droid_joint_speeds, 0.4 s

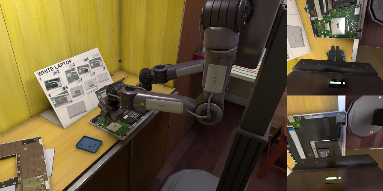R joints 8 -8 -36 69 6 -79 122, 414 34 788, 0 1 -100, -100 2 0, 0. L joints -8 0 15 97 -26 -69 92, 463 283 848, 32 -4 -95, -93 17 -32, 4. Torso joints 872. Base. Camera -65 881 1501, 42 -73 -54, -85 -52 5

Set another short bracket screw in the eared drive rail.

[0.00, 0.00, 0.00, -0.01, 0.00, 0.00, 0.00, 1.00, -0.63, -0.37, -0.27, 0.35, 0.67, 0.95, 0.76, 0.95, 0.001, 0.000, 0.000, 0.000]
